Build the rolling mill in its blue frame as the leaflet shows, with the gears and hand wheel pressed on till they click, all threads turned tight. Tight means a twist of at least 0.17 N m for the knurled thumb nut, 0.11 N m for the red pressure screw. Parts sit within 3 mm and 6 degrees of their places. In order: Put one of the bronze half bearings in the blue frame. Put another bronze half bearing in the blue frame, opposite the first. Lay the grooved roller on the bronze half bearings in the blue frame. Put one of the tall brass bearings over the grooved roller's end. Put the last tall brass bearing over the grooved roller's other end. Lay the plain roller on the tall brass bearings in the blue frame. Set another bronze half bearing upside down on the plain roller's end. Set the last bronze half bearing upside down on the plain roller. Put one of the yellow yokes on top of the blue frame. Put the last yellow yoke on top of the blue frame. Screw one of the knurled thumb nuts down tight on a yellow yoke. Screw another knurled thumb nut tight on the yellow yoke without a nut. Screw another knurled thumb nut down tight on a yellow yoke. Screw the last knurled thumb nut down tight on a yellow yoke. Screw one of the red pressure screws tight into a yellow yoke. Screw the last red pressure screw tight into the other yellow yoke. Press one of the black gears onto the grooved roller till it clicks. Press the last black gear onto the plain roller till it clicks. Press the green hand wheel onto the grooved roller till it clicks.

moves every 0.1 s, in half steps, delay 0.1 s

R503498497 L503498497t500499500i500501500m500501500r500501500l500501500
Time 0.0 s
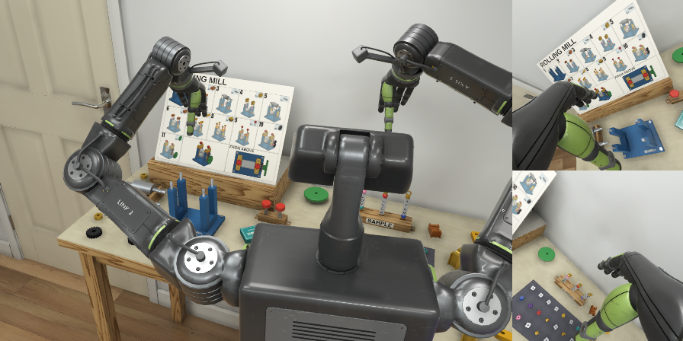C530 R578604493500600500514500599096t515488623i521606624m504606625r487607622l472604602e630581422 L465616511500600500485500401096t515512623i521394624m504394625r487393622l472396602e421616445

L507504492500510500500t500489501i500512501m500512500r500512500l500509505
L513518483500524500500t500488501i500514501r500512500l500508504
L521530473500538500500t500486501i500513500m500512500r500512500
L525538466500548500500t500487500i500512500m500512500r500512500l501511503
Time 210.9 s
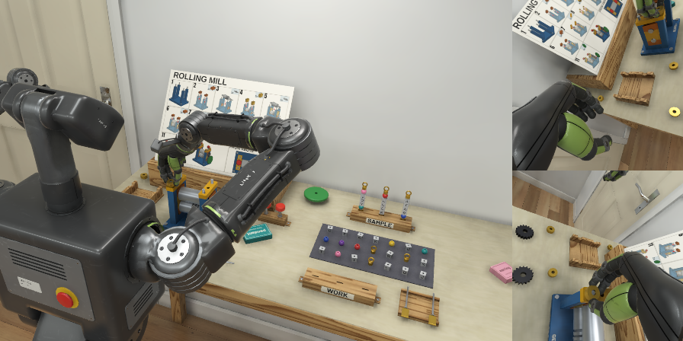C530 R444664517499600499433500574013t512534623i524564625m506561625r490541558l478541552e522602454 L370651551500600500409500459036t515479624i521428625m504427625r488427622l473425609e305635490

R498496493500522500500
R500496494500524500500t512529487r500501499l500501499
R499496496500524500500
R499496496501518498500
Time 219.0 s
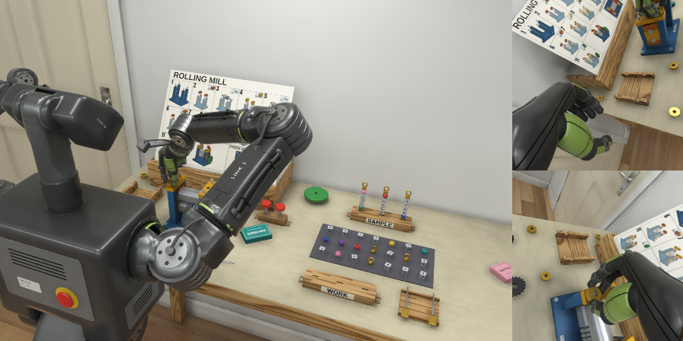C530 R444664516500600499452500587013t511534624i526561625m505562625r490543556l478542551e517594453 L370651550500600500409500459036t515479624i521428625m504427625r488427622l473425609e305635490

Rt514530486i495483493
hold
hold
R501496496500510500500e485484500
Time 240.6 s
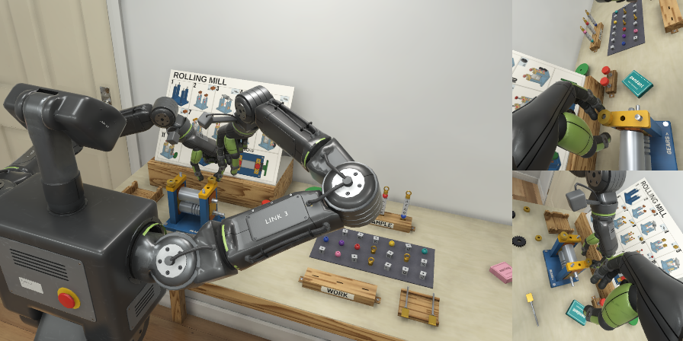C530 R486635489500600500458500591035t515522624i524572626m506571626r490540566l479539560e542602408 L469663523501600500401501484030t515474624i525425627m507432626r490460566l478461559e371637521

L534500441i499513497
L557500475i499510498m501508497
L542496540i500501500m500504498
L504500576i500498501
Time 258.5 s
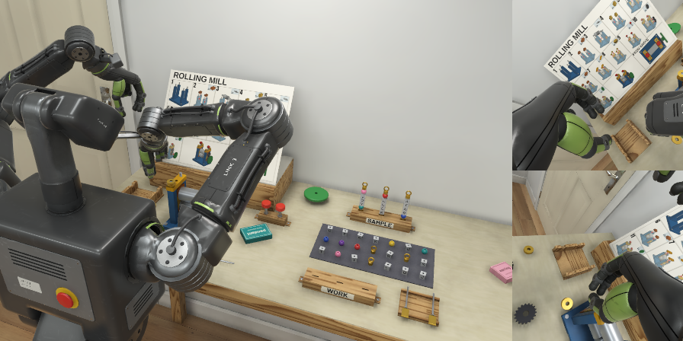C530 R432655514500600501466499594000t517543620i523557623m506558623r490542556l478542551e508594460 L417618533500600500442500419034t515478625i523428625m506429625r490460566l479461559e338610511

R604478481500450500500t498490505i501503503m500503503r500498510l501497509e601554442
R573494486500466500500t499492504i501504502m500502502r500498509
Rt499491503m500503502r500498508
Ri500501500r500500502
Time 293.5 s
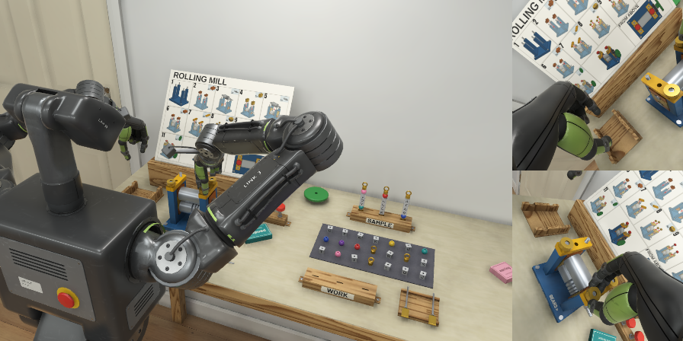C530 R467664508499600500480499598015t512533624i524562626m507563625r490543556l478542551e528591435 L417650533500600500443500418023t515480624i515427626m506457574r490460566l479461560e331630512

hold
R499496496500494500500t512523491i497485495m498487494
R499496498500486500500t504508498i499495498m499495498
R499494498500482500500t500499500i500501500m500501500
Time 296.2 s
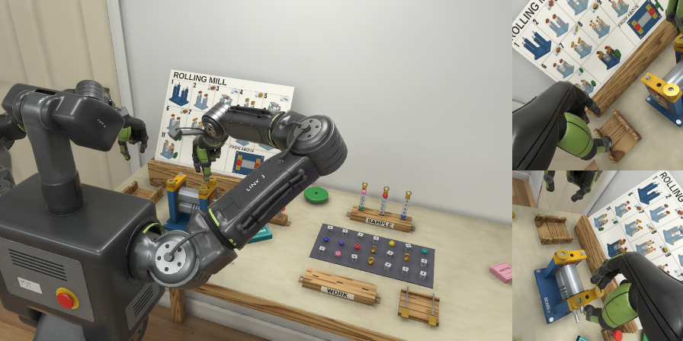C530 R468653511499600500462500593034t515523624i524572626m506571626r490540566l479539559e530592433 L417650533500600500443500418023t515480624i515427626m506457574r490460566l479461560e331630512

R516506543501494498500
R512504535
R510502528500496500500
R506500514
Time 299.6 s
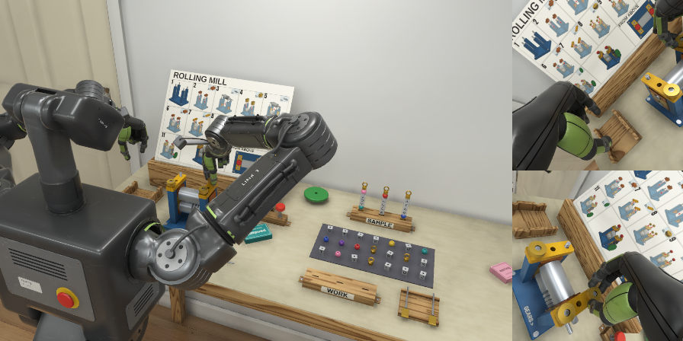C530 R471664520500600501477499597014t512533623i525562625m505562625r490540561l479540555e527594441 L417650533500600500443500418023t515480624i515427626m506457574r490460566l479461560e331630512

R501496496
hold
R501496496500502500500t508528488r500501498l500501499
R501496496500512500500
R501496496500522500500
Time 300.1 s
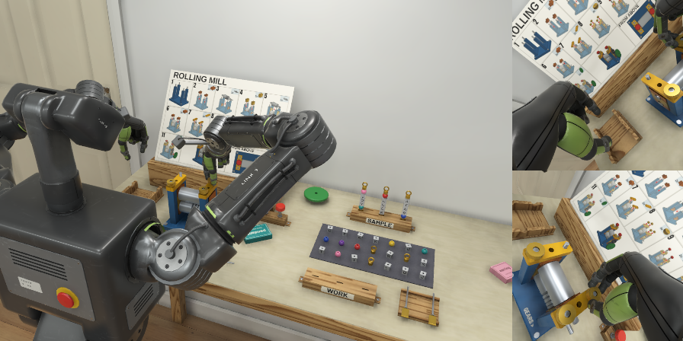C530 R471664520500600502479498598014t513533624i525562625m505562625r491540558l479540553e526593441 L417650533500600500443500418023t515480624i515427626m506457574r490460566l479461560e331630512

R499496498500528500500i496484494r499501499l500501499e477480508
R499496498499528502500
R501496498499528502500
R501496496500528500500t512528488r500502499
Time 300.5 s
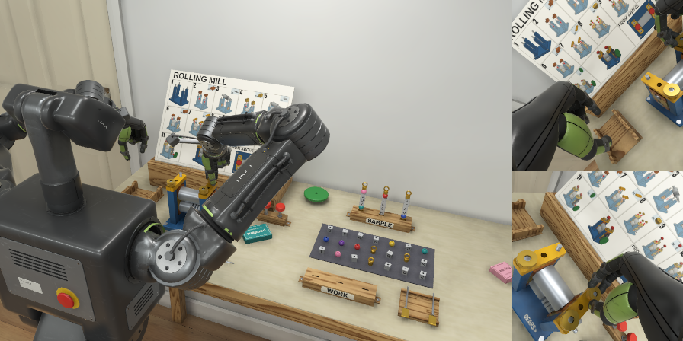C530 R471664520500600501496499600014t510533623i525561625m505563625r490541557l478541551e522590442 L417650533500600500443500418023t515480624i515427626m506457574r490460566l479461560e331630512

R501496496501518498500
hold
R503496497500502500500
hold
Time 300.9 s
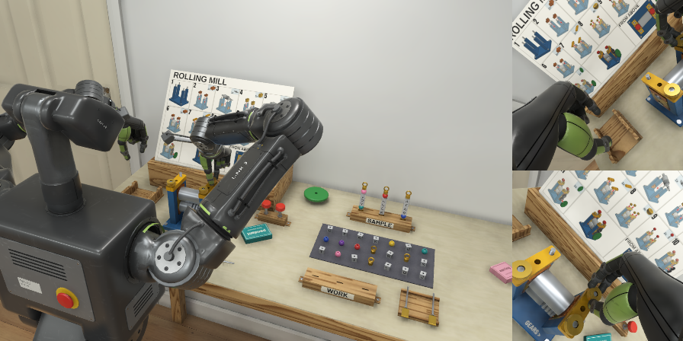C530 R471664520500600501509499600014t512533623i525561625m505563625r490543556l478541551e520588443 L417650533500600500443500418023t515480624i515427626m506457574r490460566l479461560e331630512

R503496497500504500500t511528488m501483492
R503496497500512500500
R503496497500520500500e483486507
R503496497499526502500
R503496497500526500500
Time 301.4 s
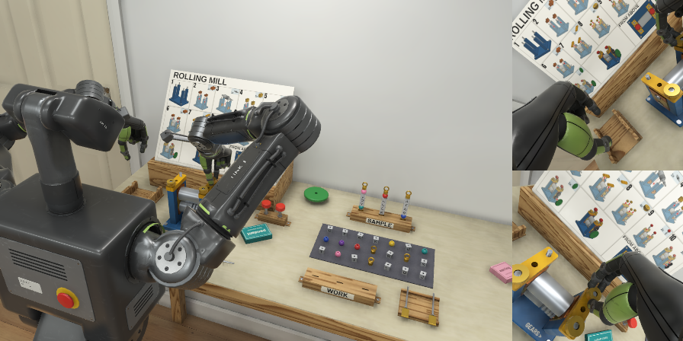C530 R471664520500600501516499599014t513533624i526561625m507564626r490543556l478541551e518587444 L417650533500600500443500418023t515480624i515427626m506457574r490460566l479461560e331630512

R503496497500516500500
Rt513528487i495484493
hold
R501496496500502500500
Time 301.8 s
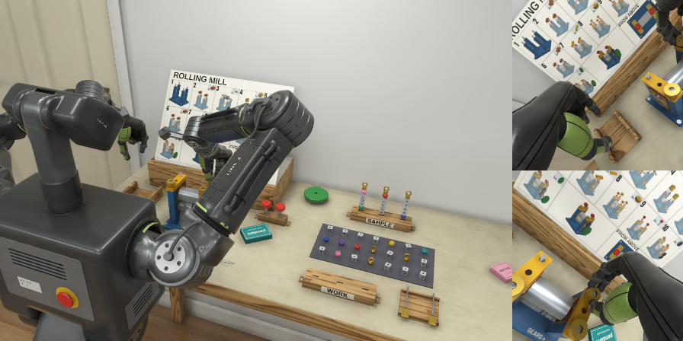C530 R471664520500600501527499596015t513533624i525562625m507563625r490543556l478541551e516585445 L417650533500600500443500418023t515480624i515427626m506457574r490460566l479461560e331630512

hold
Rt510522491i497487495m498487494
R501496496500494500500t504508498i499496499m499495498
R503496497500486500500t500499500i500501500m500501500
R502494499500482500500t500497500i500503500m501503500
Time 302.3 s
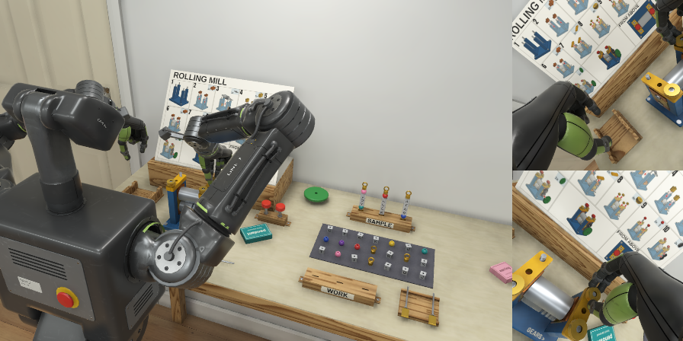C530 R471664520500600501524499597016t512532624i524562625m506563626r490543556l478541551e516586445 L417650533500600500443500418023t515480624i515427626m506457574r490460566l479461560e331630512

R502494499502482501500t500495500i500505500m501505500
R502496501502482501500t501491500i500509500m500509500r500498504l500499502
R500496500500484500500t502492501i500506500m499506500r500499504l500498505
R501488498500490500500t502496501r500498507l500499504e502496492
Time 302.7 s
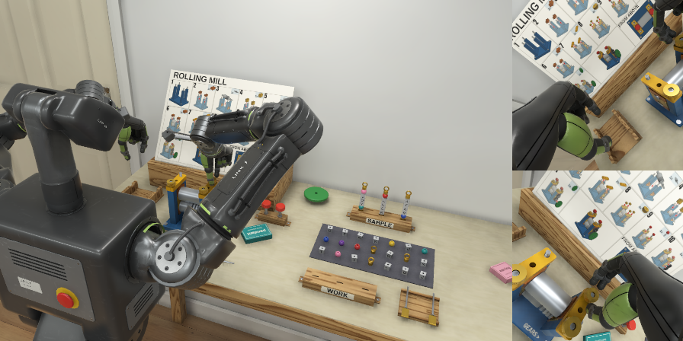C530 R472663521500600502511498599031t513524624i524570625m507571626r490542558l478541552e520588443 L417650533500600500443500418023t515480624i515427626m506457574r490460566l479461560e331630512

R501476498500496500500i499500500
R501466498m500499500r500500503l501500502
R499460498r500500502
R501458496r500500502l500500502
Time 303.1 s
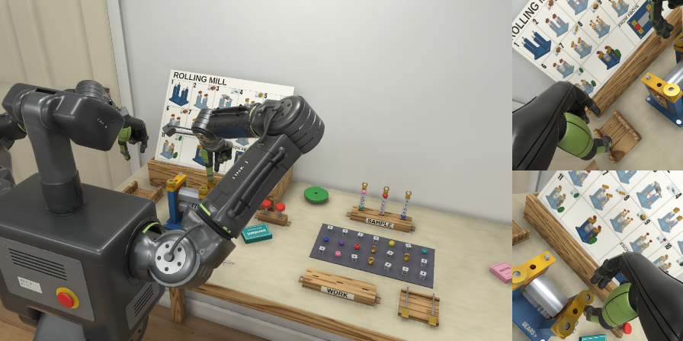C530 R472658521500600502508499600035t514522625i524571625m506572626r490541563l479540556e520586442 L417650533500600500443500418023t515480624i515427626m506457574r490460566l479461560e331630512

R501462496l500500502
R501476498r500500502
hold
R501498498l500499501
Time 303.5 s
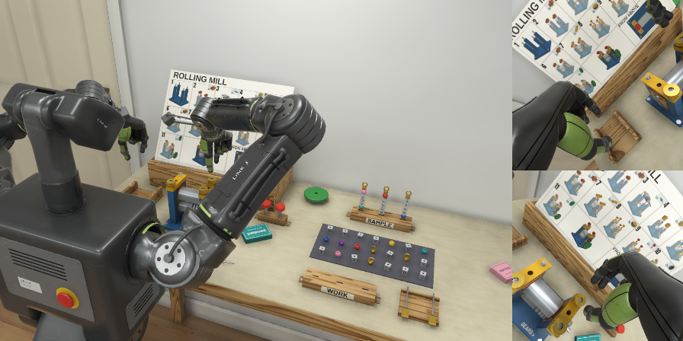C530 R472652521500600502508498600034t514522625i523571625m506571626r490541566l478540559e520585439 L417650533500600500443500418023t515480624i515427626m506457574r490460566l479461560e331630512

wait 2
Lt500504501i500495501m500500505
Lt500513502i502485502m499497521
Lt500524500i505475500m498475542
Lt501526498i507476498m499445544
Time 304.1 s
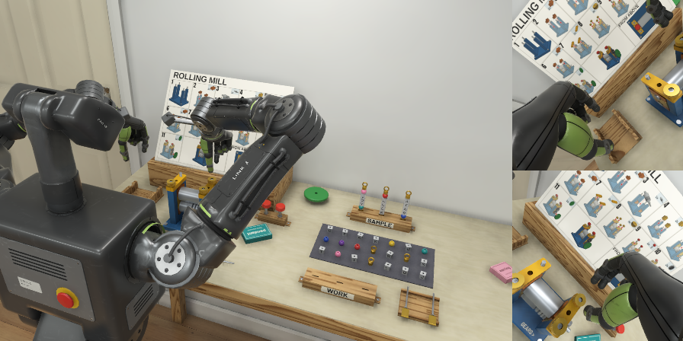C530 R472652521500600501508499600034t514522625i523571625m506571626r490541566l478539560e520585439 L417650533500600500443500418037t514488626i516416628m506456589r490460566l479461560e331630512

Lt501520497i507483497m501444527
Lm502465507
Lm501485500
hold
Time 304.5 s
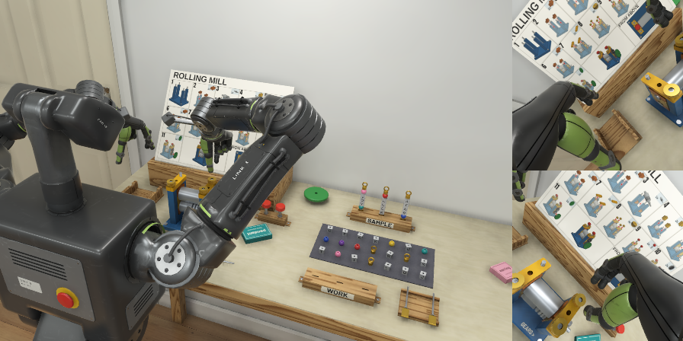C530 R472652521500600501508499600034t514522625i523571625m506571626r490541566l478539560e520585439 L417650533500600500443500418096t515512623i524396625m506398625r490460566l479461560e331630512

L497500497500502500500t500495501i500506500m500507500
L481516492500510500500t500484502i500512501m500511500
L460532486500518500500t499484501i500512500m500511500
L441548482500526500500t499488500i500511500m500512500
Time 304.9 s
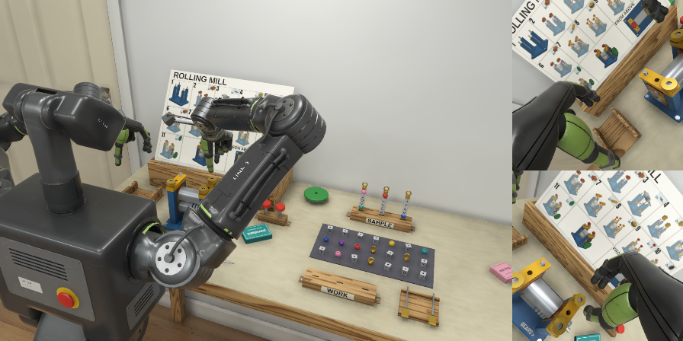C530 R472652521500600501508499600034t514522625i523571625m506571626r490541566l478539560e520585439 L415653532500600500439500421082t516502625i524405626m506404625r490460566l479461560e329631511

L429558481501532498500t500491500i500511500m500512500
L421566478501536498500t500488500i500512500m500512500
L420570476500538500500t500488500i500511500m500512500
L421568476500538500500t500490500i500511500m500511500
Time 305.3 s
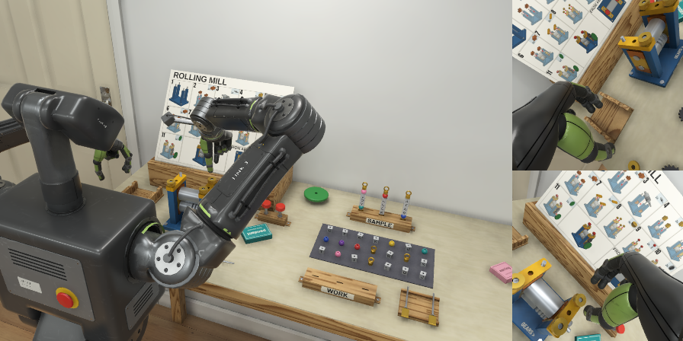C530 R472652521500600502508499600034t514522625i523571625m506571626r490541566l478539560e520585439 L399666528500600500422500438053t515488625i524420626m506419626r490460566l479461560e311637497

L429562479500534500500t500497500i500505500m500505500
L448558485500524500500t500498500i500504500m500504500
L469556491500516500500t500500499i500501500m500501500
L487552494t500496499i500504499m500503499l500500499
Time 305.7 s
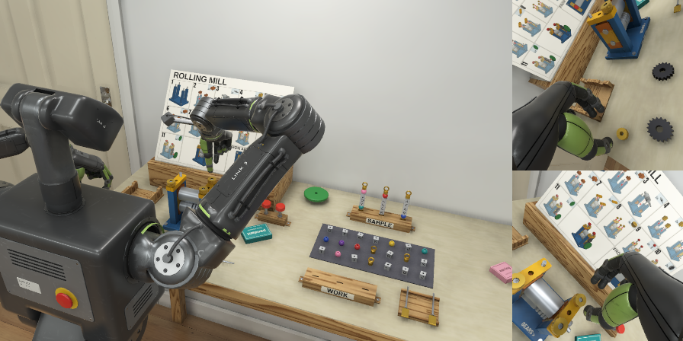C530 R472652521500600502508499600034t514522625i523571625m506571626r490541566l478539560e520585439 L386680524501600500410500456039t515481625i524428626m506427626r490460566l479461560e298637480

L495544496t500497500i500501500m500501500l501500500
L501524496t500494499i500503499m500503499r500500499l500500499
Lt501489498i499505499m500505498r500500497l501499498
Lt500501500i500499500m500499500r500500501l500499500
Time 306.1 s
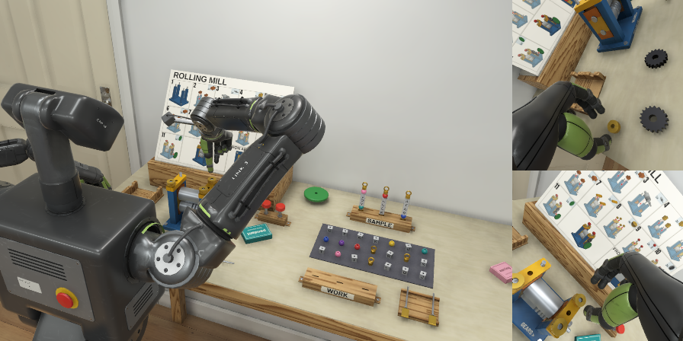C530 R472652521500600501508499600034t514522625i523571625m506571626r490541566l478539560e520585439 L385688524501600500409500458031t515476624i524431625m506430625r490460565l479461559e297637478

L501496498r500500501l500500501
L501500498
L504516499
L507534498501500502500i500499500
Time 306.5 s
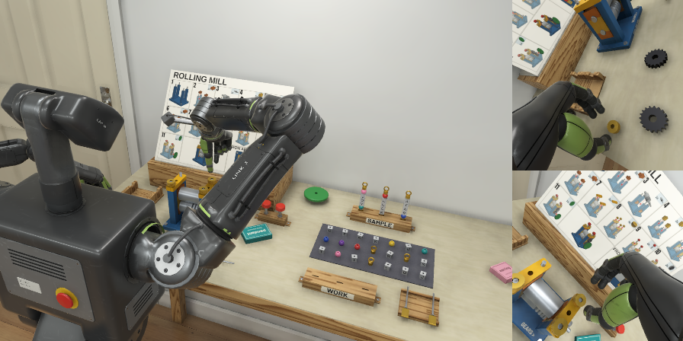C530 R472652521500600501508499600034t514522625i523571625m506571626r490541566l478539560e520585439 L385688524500600500409500458034t515478624i524429625m506428625r490460566l479461559e297637478

L505540497
R501498496 L503538497
L502528499
L501520498
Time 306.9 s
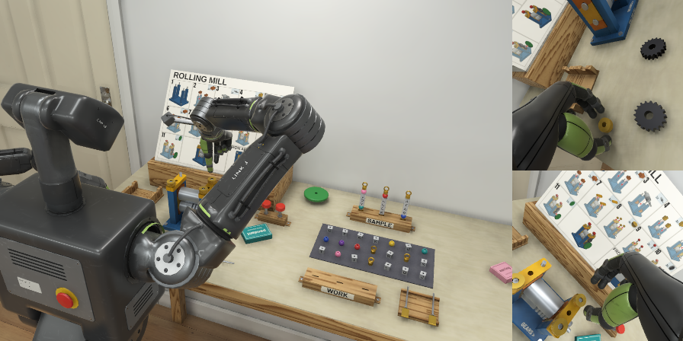C530 R472652521500600501508499600034t514522625i523571625m506571626r490541566l478539560e520585439 L386697524499600500409499458035t515479624i524428625m506428625r490460566l478461559e298639479

L501512498
L501510496
hold
hold
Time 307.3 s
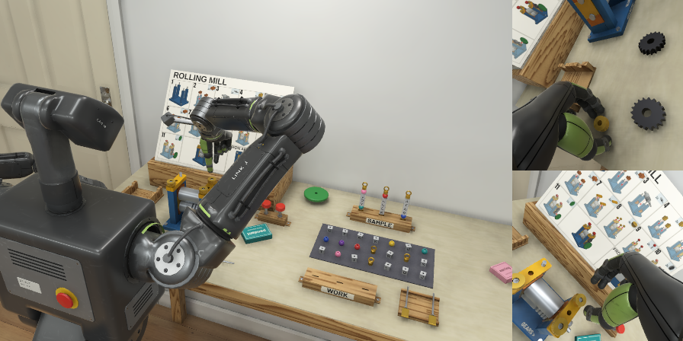C530 R472652521500600501508499600034t514522625i523571625m506571626r490541566l478539560e520585439 L386700525500600500409500458035t515479624i524429625m506428625r490460566l478461559e298640480

Lt500495500i500505500m500505500
Lt500489500i500511500m500511500
Lt500489500
Lt501494499i500502499m500502499
Lt501488497i499503499m500504498r500500497l501500498
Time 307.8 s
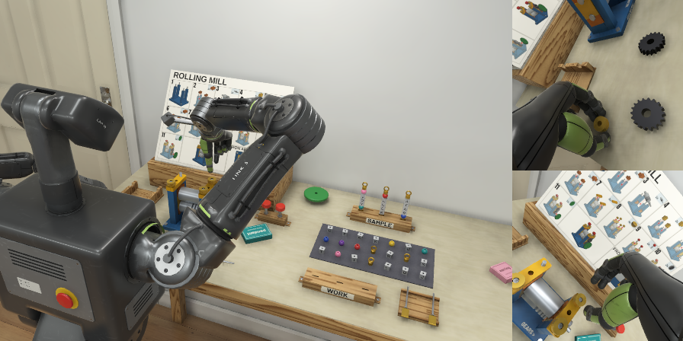C530 R472652521500600502508499600034t514522625i523571625m506571626r490541566l478539560e520585439 L386700524500600500409500458020t515472624i524437625m506437625r490460566l478461559e298640480

Lt502483495i499506498m500506497
Lt502485496r500500497l501500497
Li499508498m500507498r500500497l501500497
Lt501486496r500500497
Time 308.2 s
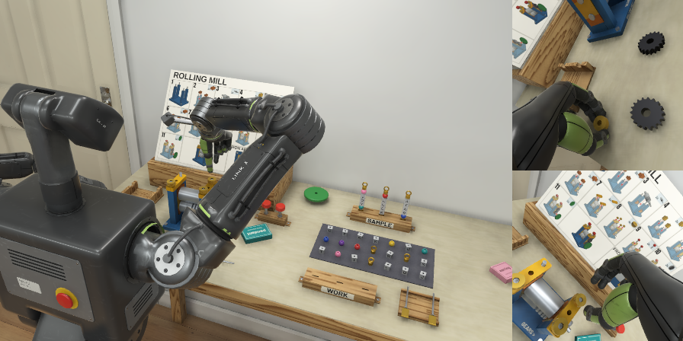C530 R472652521500600501508499600034t514522625i523571625m506571626r490541566l478539560e520585439 L386700524500600500409500458017t515469624i524437625m506438624r490460563l479461557e298640480

Lr500500497l500500498
Lt501485496r500500497l500500498
R504498495 L501498498
R519496485 L501484498r500499498l500499498
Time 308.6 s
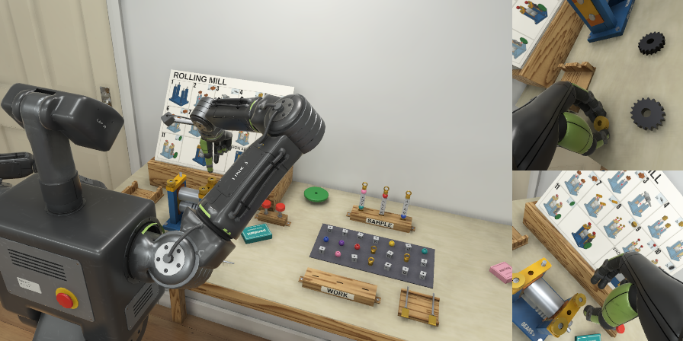C530 R472652521500600501508499600034t514522625i523571625m506571626r490541566l478539560e520585439 L386700524500600500409500458016t515469624i524437625m506438625r490460559l479461554e298640480

R536494471 L502466499
R550494459498502499500e532504449 L515446498500502500500
R559492451e536510442 L530434498500504500500m500507497r499499499l500499499
R556492454e547528447 L556432502500506500500t500491497i499506498m500505498e530502547
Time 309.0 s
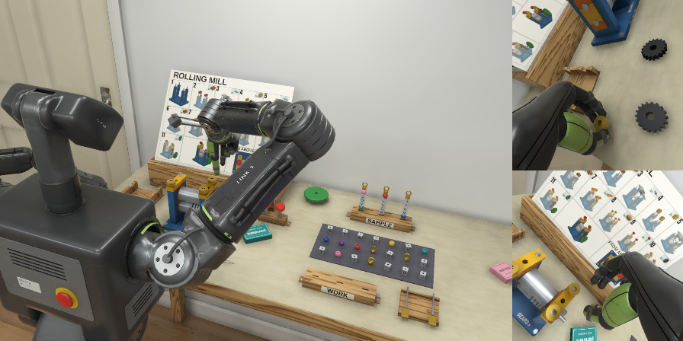C530 R478652516500600501508499600034t514522625i523571625m506571626r490541566l478539560e525586433 L387694525500600500409500458016t515469624i524437625m506438625r491459558l479460552e298640480

R549494461e547536456 L578436505500510500500r500499499l500499499
R546496466498500499500 L592440507500512500500r500499499l500499499
R538496470 L594440505500512500500i499505499m500504498
R523496480498502499500 L596438506502510499500
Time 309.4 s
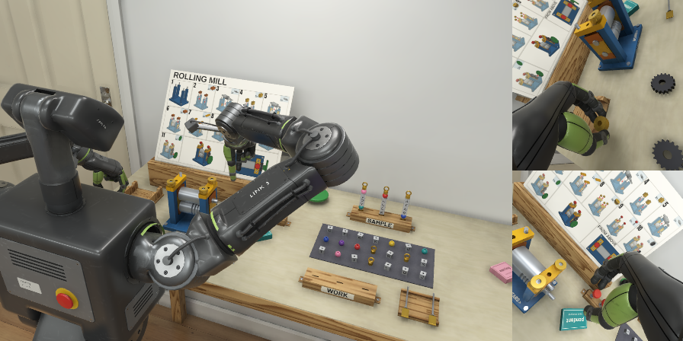C530 R489651507500600500509500600034t514522625i523571625m506571626r490541566l478539560e534592422 L401680526500600500406500465017t515470624i524437625m506438625r490458556l478458551e308641493

L595438503502510499500
L593440505501512498500
R499498498 L593440505500512500500
L594440505502512501500e596468550
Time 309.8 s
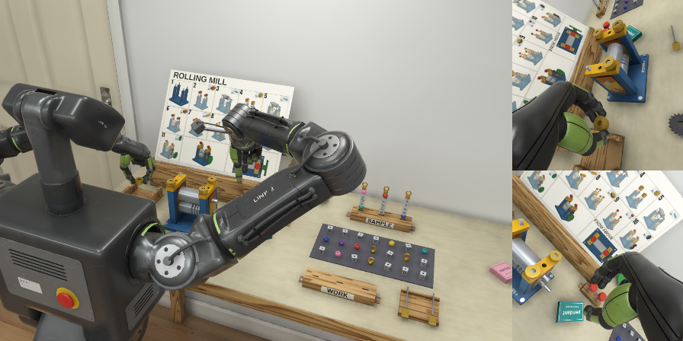C530 R492650505500600500509500600034t514522625i523571625m506571626r490541566l478539560e536593419 L422668527500600501404500473017t515469624i524437625m506438625r490458556l478458551e326640509

L593440505502510499500
L582446504501510498500
L568456502501508498500r500499500
L548486502501506498500
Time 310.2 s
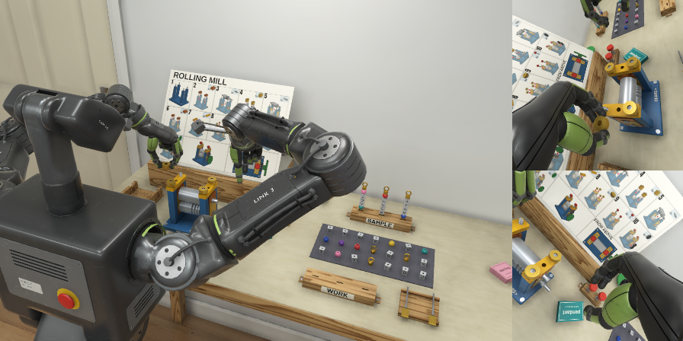C530 R492650505500600500509500600034t514522625i523571625m506571626r490541566l478539560e536593419 L441656529500600501402500481017t515469624i524437625m506438625r490458556l478458551e346633518

L527514502
L510528501500502500500
L501526498
L496516499
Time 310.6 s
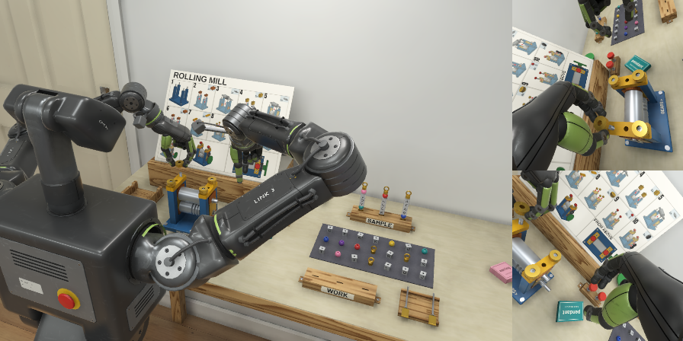C530 R492650505500600500509500600034t514522625i523571625m506571626r490541566l478539560e536593419 L449656529500600501401500484017t515469624i524437625m506438625r490457556l478458551e353634520

hold
L499498498
hold
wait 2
R498496499
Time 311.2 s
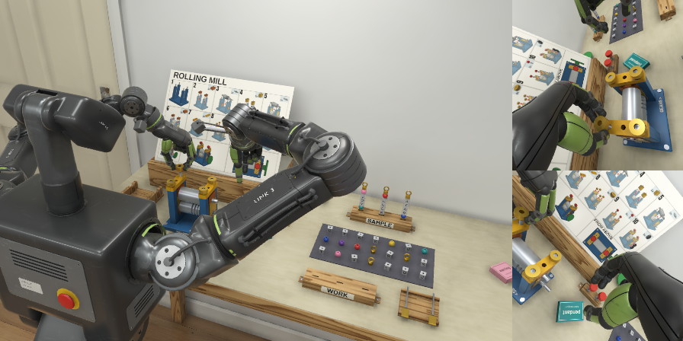C530 R492650505500600500509500600034t514522625i523571625m506571626r490541566l478539560e536593419 L449659529500600501401500484017t515469624i524437625m506438625r490457556l478458551e353635520

hold
hold
hold
L498500499498500499500
L499502502492500500500
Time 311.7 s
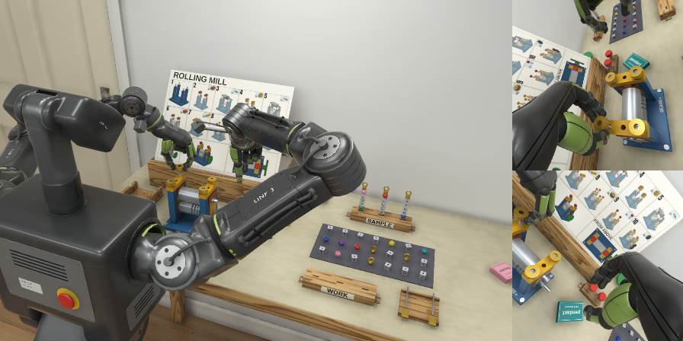C530 R492650505500600500509500600034t514522625i523571625m506571626r490541566l478539560e536593419 L449659529500600501401500484017t515469624i524437625m506438625r490457556l478458551e353635520

L499504502492500500500
R498498499 L498506499
L498504499
L499504498
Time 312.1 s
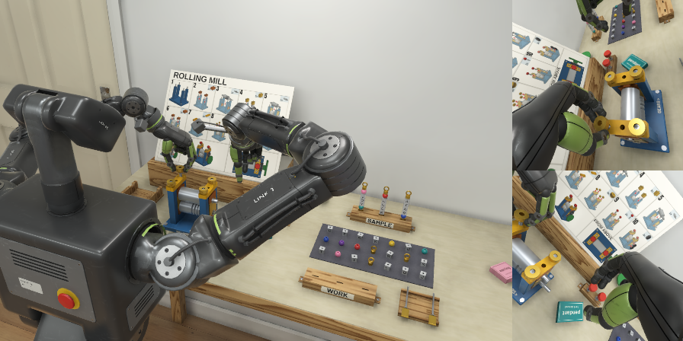C530 R492650505500600500509500600034t514522625i523571625m506571626r490541566l478539560e536593419 L449660530500600496401500484017t515469624i524437625m506438625r490457556l478458551e353636520

L499504498
L499504498
L498504499
L498504499
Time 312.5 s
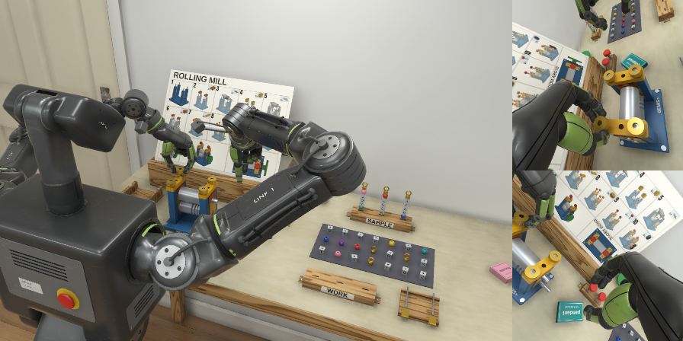C530 R492650505500600500509500600034t514522625i523571625m506571626r490541566l478539560e536593419 L449662530500600497401500484017t515469624i524437625m506438625r490457556l478458551e353637520

L497504497
L497504497
L499504498
hold
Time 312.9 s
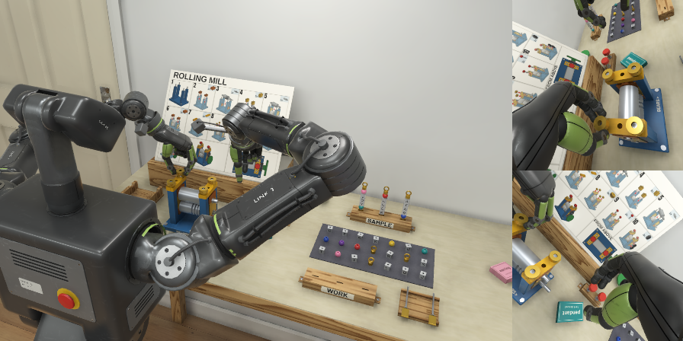C530 R492650505500600500509500600034t514522625i523571625m506571626r490541566l478539560e536593419 L449663530500600497401500484017t515469624i524437625m506438625r490457556l478458551e353638519

hold
Lt501495499i500503499m500502499
Lt501500500i500500501m500501500
Lt500502500i500498500m500498500
Lt500503500i500497500m500497500
Lm500497500
Li500498500
L498498499m500499500r500501502l500501501
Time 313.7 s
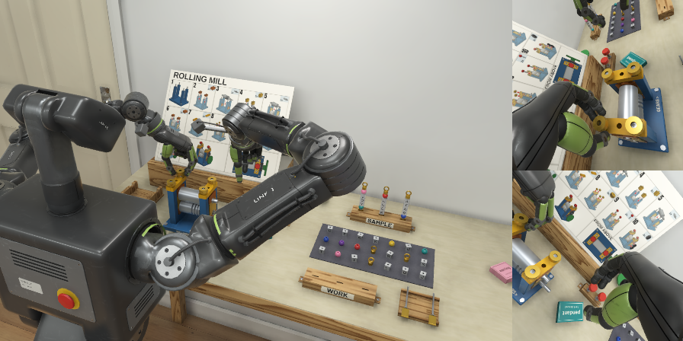C530 R492650505500600500509500600034t514522625i523571625m506571626r490541566l478539560e536593419 L449663530500600497401500484023t515473624i524434625m506434625r490457556l478458551e353638519

Lt500501500m500499500l500502504
L487496509i500499500m500498501r500502506l501503504
L470494524506500500500r500501504l501501505
L467494505
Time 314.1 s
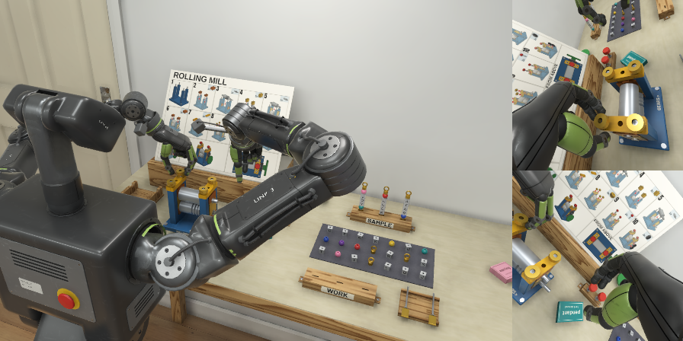C530 R492650505500600500509500600034t514522625i523571625m506571626r490541566l478539560e536593419 L447663531500600497401500484027t515473624i525430626m506433625r490459560l478461555e352638519

L483496453504498499500r500500502l500500503e476490495
L516498434i498511498r500500502
L551498457i498514498r500500502
L553496510i499504499m501510497r500500502
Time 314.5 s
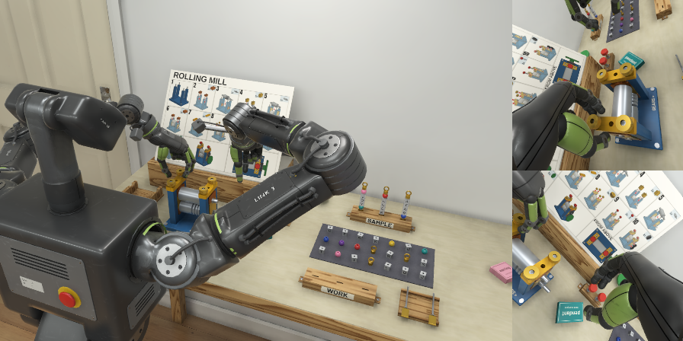C530 R492650505500600499509501600034t514522625i523571625m506571626r490541566l478539560e536593419 L448663525501600500401501483028t515474624i524432625m506428627r490459563l478461558e349637519

L527498564i500499500m500503499l501500501
L481502570m500501500r500500502
L439502544m500499501
L438500492t489490499m500499500
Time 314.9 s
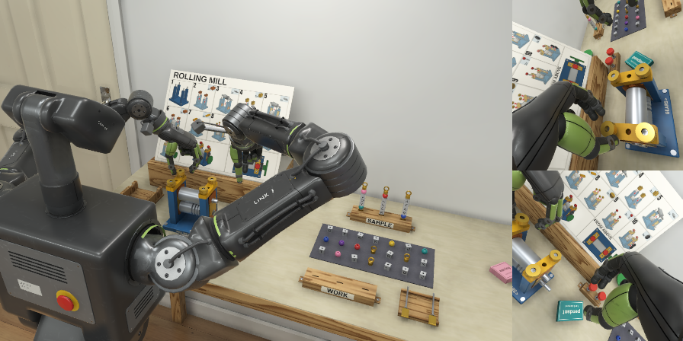C530 R492650504500600500509500600034t514522625i523571625m506571626r490541566l478539560e535593419 L450662534500600500401500483031t519479625i523433625m506433625r490459565l479461559e356637520

L470498433t497497500
L518498420t500499500e508488502
L555498448t501501500i501514499e555488510
L556498502i500507499m501508498e561494512
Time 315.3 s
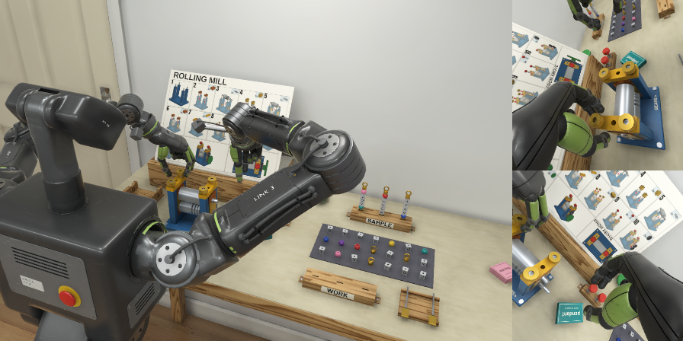C530 R492650506500600499509501600034t514522625i523571625m506571626r490541566l478539560e536593419 L448663525501600500401501483029t514473624i523430625m506428626r490459566l479461559e349637519

L525498564i500501500
L478502573m500501500
L436502546
L437502494t487490499i500499500m500499500
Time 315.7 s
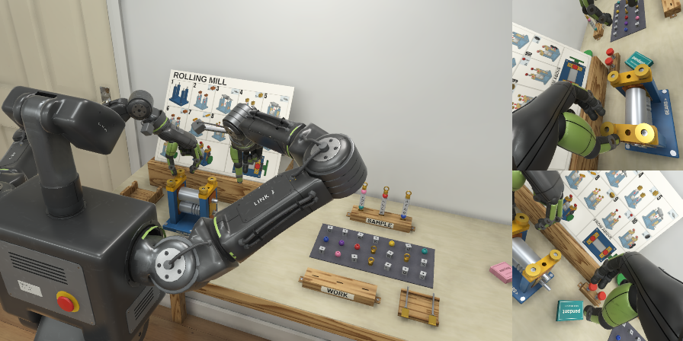C530 R492650504500600500509500600034t514522625i523571625m506571626r490541566l478539560e535594419 L450662534500600500401500483031t521479625i523433625m506433625r490459566l479461559e356636520

L473498431t496497499
L518496420t499499500
L555498448t501500500i502514498
L556498502m501508498
